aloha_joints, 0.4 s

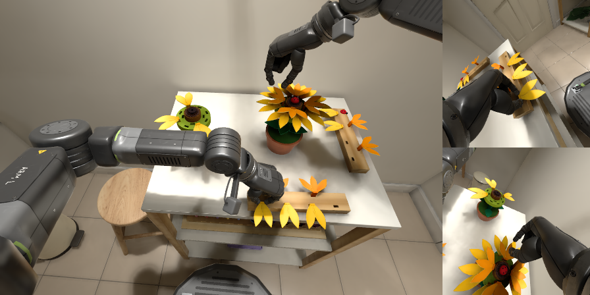R joints 110 35 -101 79 123 -58 -32, 552 -99 1048, 0 0 -100, 34 94 1, 7, tips 15 31 125, 15 62 126, 7 44 74, -10 40 66, -22 40 59. L joints 71 22 -89 112 67 -54 3, 325 -82 840, 0 0 -100, -4 100 0, 2, tips 15 -34 124, 16 -59 125, 6 -44 72, -10 -40 64, -21 -39 58. Torso joints 277. Base. Head 5 49. Camera 96 5 1359, 61 5 -79, 8 -100 -1
[1.242, 0.380, -1.556, 1.951, 1.168, -0.936, 0.049, 0.02, 0.015, -0.034, 0.124, 0.016, -0.059, 0.125, 0.006, -0.044, 0.072, -0.010, -0.040, 0.064, -0.021, -0.039, 0.058, 1.920, 0.610, -1.770, 1.383, 2.142, -1.019, -0.566, 0.07, 0.015, 0.031, 0.125, 0.015, 0.062, 0.126, 0.007, 0.044, 0.074, -0.010, 0.040, 0.066, -0.022, 0.040, 0.059, 0.277, 0.000, 0.000, 0.000, 0.082, 0.861]

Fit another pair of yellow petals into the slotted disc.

[1.242, 0.378, -1.537, 1.901, 1.291, -0.934, -0.014, 0.00, 0.015, -0.036, 0.124, 0.016, -0.057, 0.125, 0.006, -0.044, 0.072, -0.010, -0.040, 0.064, -0.021, -0.039, 0.059, 1.919, 0.610, -1.770, 1.383, 2.142, -1.019, -0.566, 0.07, 0.015, 0.032, 0.125, 0.015, 0.062, 0.126, 0.007, 0.044, 0.073, -0.010, 0.040, 0.065, -0.022, 0.040, 0.059, 0.277, 0.000, 0.000, 0.000, 0.082, 0.861]
